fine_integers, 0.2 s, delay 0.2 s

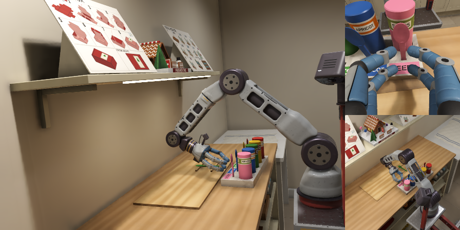R 689 -22 83, -88 7 -47, 10 99 -4, 17, tips 18 -17 146, 18 16 146, -18 17 146, -18 -16 146. Base. Camera 376 1289 467, 37 -92 -11, -93 -37 -9
68888,-2215,8300,-1274,-20562,-172,1671,1819,-1674,14599,1842,1596,14570,-1842,1652,14555,-1842,-1630,14551,0,0,0

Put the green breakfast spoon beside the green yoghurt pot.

71589,-5176,9334,-6685,-19875,1341,1948,1819,-1788,14687,1842,1752,14670,-1842,1765,14664,-1842,-1743,14660,1,-3,-1
